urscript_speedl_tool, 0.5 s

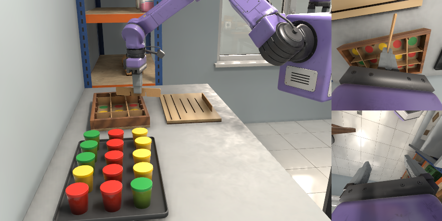R 709 124 1521, 0 100 0, -85 0 -53, 94. L -106 327 1113, 1 100 0, -20 0 -98, 2. Base. Camera 425, 0 35 94, 100 1 0

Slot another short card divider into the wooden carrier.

speedl(in_tool([0.000, 0.000, 0.000, 0.00, 0.00, 0.00]), a=5) # right
rq_move(0) # right
speedl(in_tool([-0.098, 0.044, 0.018, 0.00, -0.02, -0.58]), a=5) # left
rq_move(255) # left
set_base([0.000, 0.000, 0.000])
